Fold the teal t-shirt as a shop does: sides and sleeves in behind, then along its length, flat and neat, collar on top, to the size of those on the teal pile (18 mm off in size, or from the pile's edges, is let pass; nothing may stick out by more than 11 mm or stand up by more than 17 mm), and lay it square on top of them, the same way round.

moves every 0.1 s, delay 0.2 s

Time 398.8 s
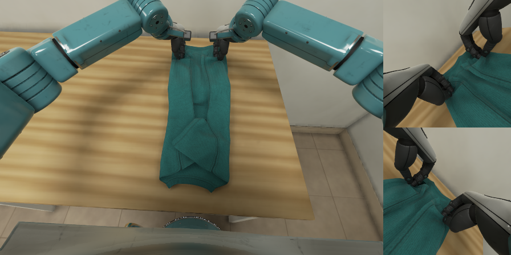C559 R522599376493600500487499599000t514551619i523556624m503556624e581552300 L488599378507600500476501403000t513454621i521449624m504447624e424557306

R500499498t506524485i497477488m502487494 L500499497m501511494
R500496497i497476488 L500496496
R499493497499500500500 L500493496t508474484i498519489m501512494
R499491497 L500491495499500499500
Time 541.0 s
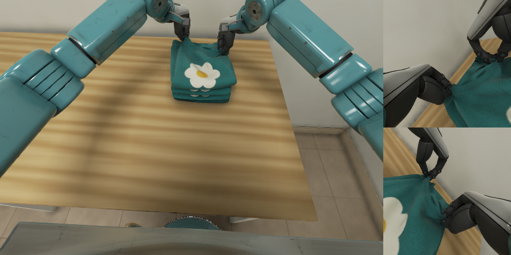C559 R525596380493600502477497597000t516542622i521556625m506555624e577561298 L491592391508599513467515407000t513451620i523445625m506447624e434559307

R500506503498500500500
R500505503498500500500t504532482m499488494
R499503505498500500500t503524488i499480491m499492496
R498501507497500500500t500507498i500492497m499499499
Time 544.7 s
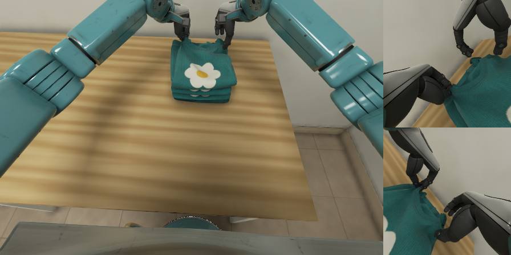C559 R524588386492599513478486597050t515515624i521580626m504579626e575559299 L491592391508599513467515407000t513451620i523445625m506447624e434559307

Rt522569455i504541477m501560477
Rt490558459i503524482m501541477
Rt488532476i502511490
Rt494510492i499501499m500504496
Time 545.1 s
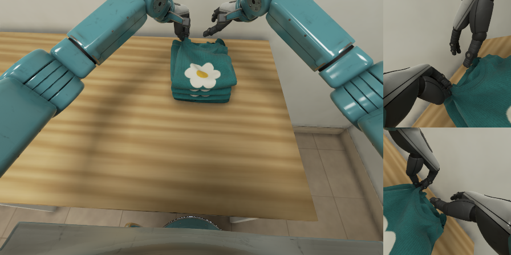C559 R524588386492599513478486597048t574570598i525631608m504634618e575559299 L491592391508599513467515407000t513451620i523445625m506447624e434559307

Rt500492506i493478518m499477515
Rt493478514i490446529m499428519
Rt480465513i493419523m501399486
Rt467456502i497428509m502417457
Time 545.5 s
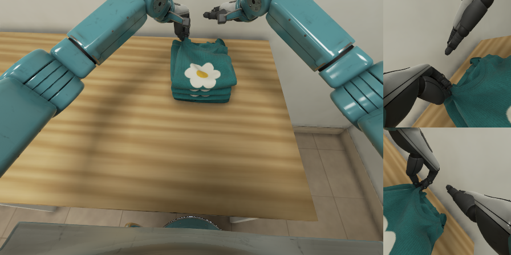C559 R524588386492599513478486597028t562599577i525637604m504648608e575559299 L491592391508599513467515407000t513451620i523445625m506447624e434559307

Rt470463493m503459456
Rt478475492m501491478
Rt491490495i500493498m501498493
Rt495497497i500497499m500500494
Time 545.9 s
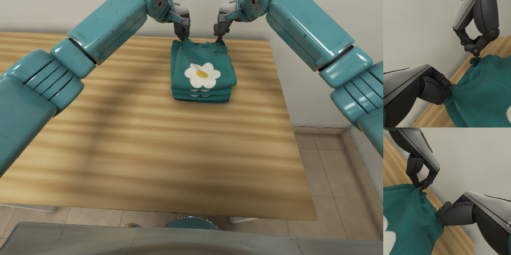C559 R524588386492599513478486597000t533557586i517555627m506545584e575559299 L491592391508599513467515407000t513451620i523445625m506447624e434559307

R499500502501499500500i500497499
R498500504502498500500t499499499
R497500506502498500500t499499499
R495501507503497501500t499499499
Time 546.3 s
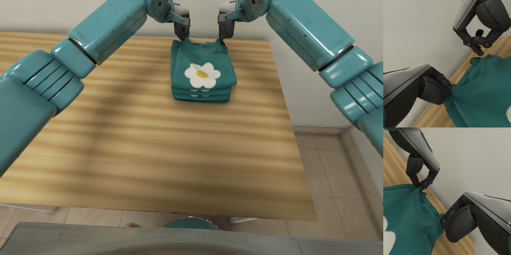C559 R524588386492599513477485596000t523545582i517549625m506544575e575559299 L491592391508599513467515407000t513451620i523445625m506447624e434559307

R494502508504496501500t499500499
R494503509505495501500
R494503510505495500500
R494503509506494500500
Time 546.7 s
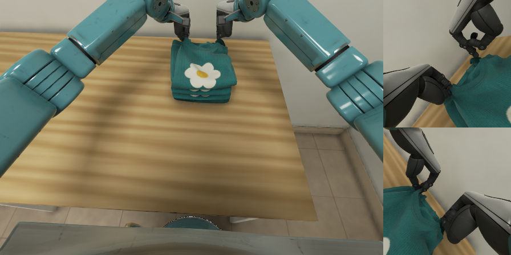C559 R522588389491598517473481594000t522544581i517547624m506544574e574559299 L491592391508599513467515407000t513451620i523445625m506447624e434559307

R493505508505494501500
R493509507504495501500
R494511506503496501500
R495512504503497500500
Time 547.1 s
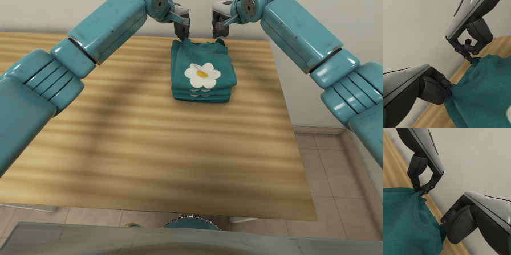C559 R519590393488597524466474590000t521544580i517547624m506544574e571560300 L491592391508599513467515407000t513451620i523445625m506447624e434559307

R497511502502498500500
R499511501
R499509501
R499507500
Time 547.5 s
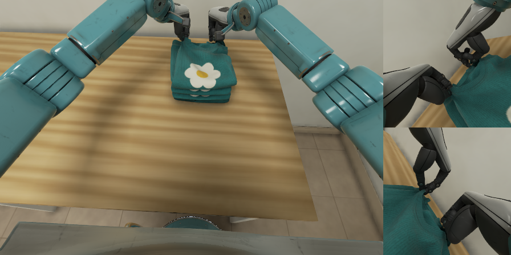C559 R517594395487595527461470587000t521544580i517547624m506544574e569562299 L491592391508599513467515407000t513451620i523445625m506447624e434559307

R500505500
hold
hold
hold
